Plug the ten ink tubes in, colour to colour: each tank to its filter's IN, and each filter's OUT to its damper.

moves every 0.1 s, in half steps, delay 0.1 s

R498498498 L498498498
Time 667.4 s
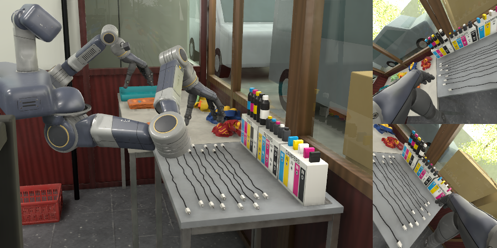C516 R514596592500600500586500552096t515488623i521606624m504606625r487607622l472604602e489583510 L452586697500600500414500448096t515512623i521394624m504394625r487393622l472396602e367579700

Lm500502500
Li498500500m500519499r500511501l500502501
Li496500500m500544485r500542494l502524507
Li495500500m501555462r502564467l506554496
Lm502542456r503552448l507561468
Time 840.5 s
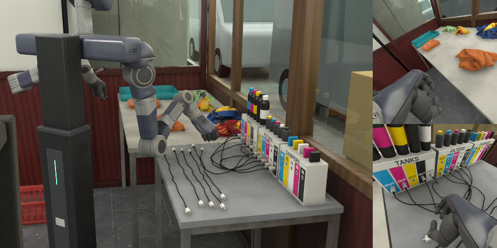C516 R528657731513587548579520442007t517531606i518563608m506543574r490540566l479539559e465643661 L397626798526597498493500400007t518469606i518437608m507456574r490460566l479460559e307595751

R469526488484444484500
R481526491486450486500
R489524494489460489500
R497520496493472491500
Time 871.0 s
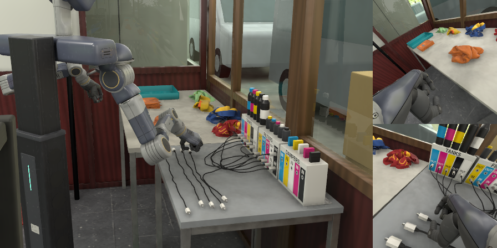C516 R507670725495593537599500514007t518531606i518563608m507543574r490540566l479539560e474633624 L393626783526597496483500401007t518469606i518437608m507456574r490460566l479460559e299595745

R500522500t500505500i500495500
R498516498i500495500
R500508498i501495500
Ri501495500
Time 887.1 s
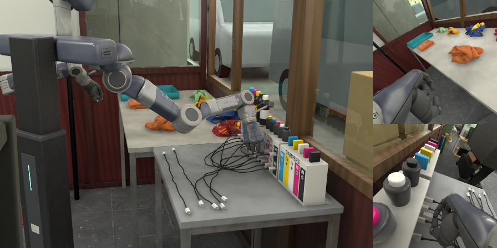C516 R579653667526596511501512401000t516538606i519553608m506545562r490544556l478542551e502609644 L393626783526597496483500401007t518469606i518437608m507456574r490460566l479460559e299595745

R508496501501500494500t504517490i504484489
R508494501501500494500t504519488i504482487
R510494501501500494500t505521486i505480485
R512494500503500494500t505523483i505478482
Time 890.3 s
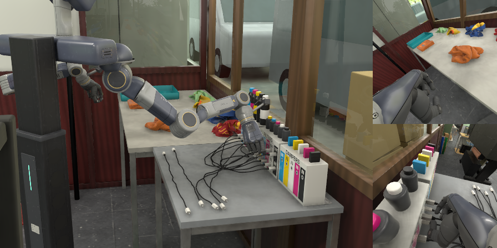C516 R581651667539591514501515401008t518531607i518564608m506544574r490541564l479539560e499613641 L393626783525597496483500401007t518469606i518437608m507456574r490460566l479460559e299595745

R482488500i500499500r500499501
R470476500498498500500e494508485
R450472510498484500500e483520474
R430474523498468498500r500500501e468536466
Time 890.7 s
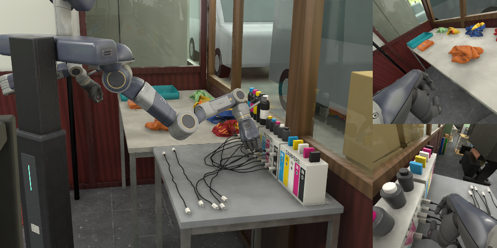C516 R576648668539591514503514401007t518531606i518563608m506544574r490540565l479539560e498614639 L393626783525597496483500401007t518469606i518437608m507456574r490460566l479460559e299595745

R410482539498454498500e454548464
R397490551496446498500e448548467
R394498559497446496500e447544475
R395504563497448496500e450538483
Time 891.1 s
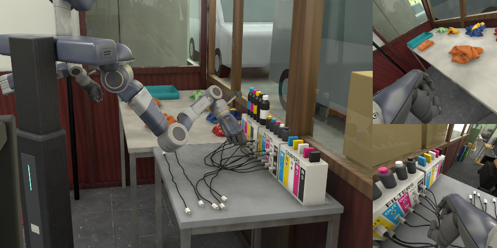C516 R559645676535591524533512406007t518531606i518563608m506544574r490540566l479539560e489624631 L393626783525597496483500401007t518469606i518437608m507456574r490460566l479460559e299595745

R396510567498452498500e455532492
R398512568498454498500e460528497
R400516570496454498500e462524499
R402520570496454498500e466520502
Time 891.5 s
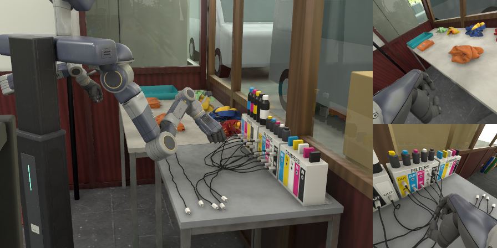C516 R533647693526590534569508428007t518531606i518563608m506544574r490540566l479539560e478631629 L393626783525597496483500401007t518469606i518437608m507456574r490460566l479460559e299595745

R402524570498452498500e467518502
R404526570498452498500e473514503
R406530571498450498500e479510503
R408534571496448498500e486506500
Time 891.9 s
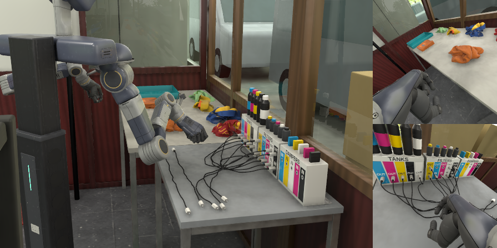C516 R512653709514591539590504457007t518531606i518563608m506544574r490540566l479539560e471635629 L393626783526597496483500401007t518469606i518437608m507456574r490460566l479460559e299595745

R415538568496442498500e495502495
R423542563496440498500e505496491
R446538545498446498500e514492486
R468530530498454498500e520488482
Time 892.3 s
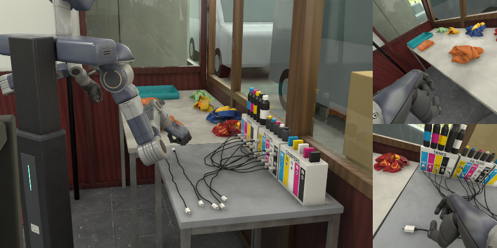C516 R493662724499592539600501498007t518531606i518563608m506544574r490540566l479539560e470636629 L393626783526597496483500401007t518469606i518437608m507456574r490460566l479460559e299595745

R486522514498468500500e520488484
R495518505500480500500e514490488
R500510502
R498506500
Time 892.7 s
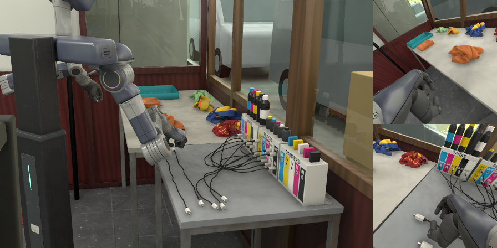C516 R490667727492593537598500520007t518531606i518563608m506544574r490540566l479539560e473634625 L393626783526597496483500401007t518469606i518437608m507456574r490460566l479460559e299595745

R500502498500500500500
hold
hold
hold
R496514516
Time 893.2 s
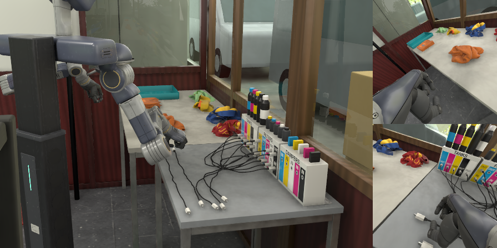C516 R490667728492593537598500520007t518531606i518563608m506544574r490540566l479539560e473633625 L393626783526597496483500401007t518469606i518437608m507456574r490460566l479460559e299595745

R494528531500498498500
R493532525
R497528510t500504500i501496500
R498522502t500505500i501495500
